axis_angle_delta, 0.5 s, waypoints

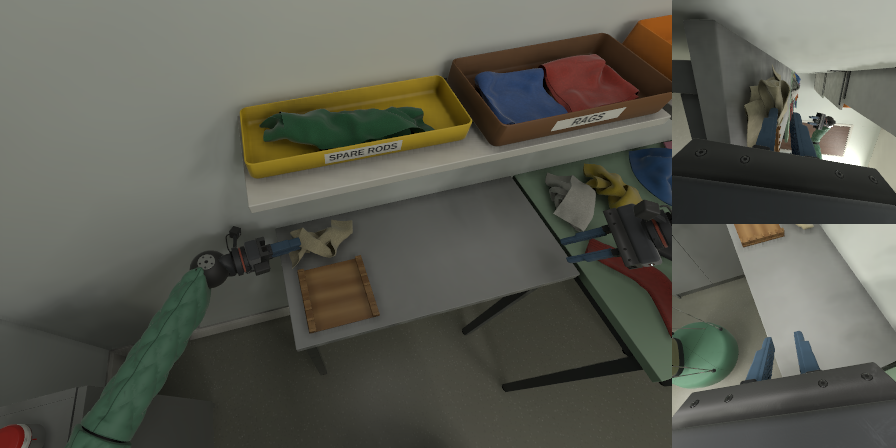R 608 -316 149, 23 64 -73, 97 -17 16, 29. L 809 250 44, 17 -97 -14, -18 -17 97, 19. Base. Camera 417 211 748, 52 -9 -85, -21 -98 -3

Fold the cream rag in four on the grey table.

right position: 0.0 0.0 0.0
left position: 0.2 -0.5 0.2; rotation: 0.98 0.21 0.00 6.0; gripper: 1.2
base: 0.0 0.0 0.0
